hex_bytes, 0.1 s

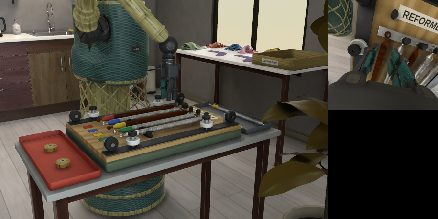R 18 421 1599, 0 100 0, 54 0 -84, 35. Base. Camera 556, 0 29 96, 100 1 0

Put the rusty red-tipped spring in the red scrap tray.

6CF801809800800800B00800800800
